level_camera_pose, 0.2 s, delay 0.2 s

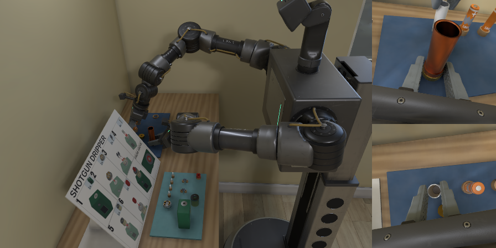R -287 778 1069, -47 88 -2, -4 0 100, 21. L -184 826 1032, -82 47 32, 36 1 93, 33. Base. Camera 854, -3 58 81, 100 4 0
R428694517453588498496500600021 L454707508418547532536501593033 B500500500

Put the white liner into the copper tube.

R429683517454588494488500599018 L454707508418547532536500593029
